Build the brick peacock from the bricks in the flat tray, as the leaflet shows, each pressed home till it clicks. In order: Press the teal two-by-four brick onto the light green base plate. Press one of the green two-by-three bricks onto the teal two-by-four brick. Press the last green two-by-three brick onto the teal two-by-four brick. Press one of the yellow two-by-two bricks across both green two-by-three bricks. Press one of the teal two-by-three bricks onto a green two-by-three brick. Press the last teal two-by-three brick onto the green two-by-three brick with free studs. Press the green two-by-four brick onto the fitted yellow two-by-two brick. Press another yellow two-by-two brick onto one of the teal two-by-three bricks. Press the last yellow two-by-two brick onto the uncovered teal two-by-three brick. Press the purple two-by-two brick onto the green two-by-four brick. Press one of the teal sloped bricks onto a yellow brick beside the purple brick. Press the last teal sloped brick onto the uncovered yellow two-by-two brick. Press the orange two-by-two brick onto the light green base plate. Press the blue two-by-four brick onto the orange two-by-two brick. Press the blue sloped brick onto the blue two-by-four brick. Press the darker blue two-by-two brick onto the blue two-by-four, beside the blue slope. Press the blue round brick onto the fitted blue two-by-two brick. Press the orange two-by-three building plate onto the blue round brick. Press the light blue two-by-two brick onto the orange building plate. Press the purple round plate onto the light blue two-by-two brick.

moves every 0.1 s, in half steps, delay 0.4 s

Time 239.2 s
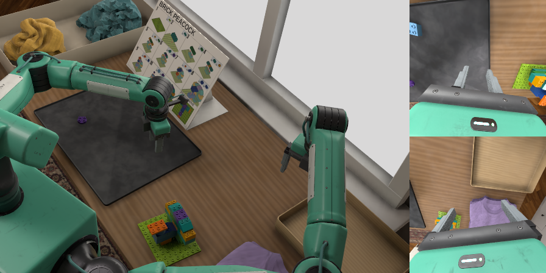C546 R591737443500600501582501442110e577708355 L491778503500600499540499409043e401733522

L480530601502504499500
L482530600502504499500
L483534595502504499500
L484536585502504499500
L489534558
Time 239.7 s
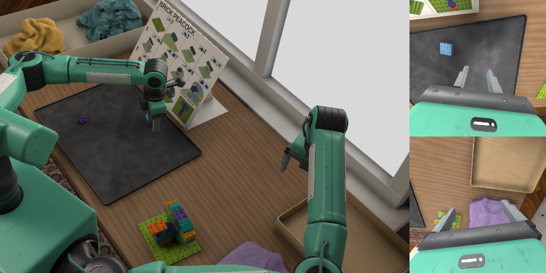C546 R591737443500600501582501442110e577708354 L488784531500600499537499407043e395734523

L494528532
L497516511
L498506501
L499502498
hold
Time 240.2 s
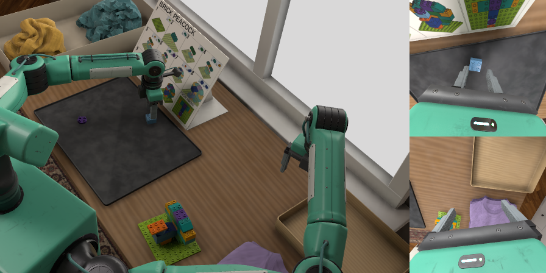C546 R591737443500600501582501442110e577708354 L485793552501600499534499406043e395737523

hold
L500518500e511498498
L502532499500498500500e512502497
L502538499
L500532500
L497520499
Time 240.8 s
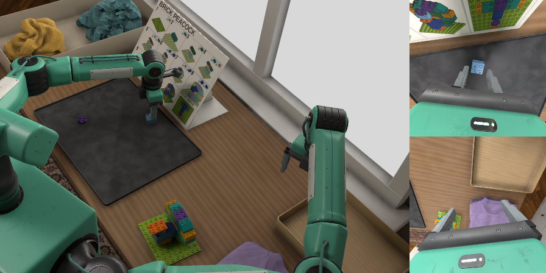C546 R592737443500600501582501442110e577708354 L485794553501600500534499406043e395738523

hold
L497502499
L499502498500500500460
L499502498500500500460
L497500499500500500463
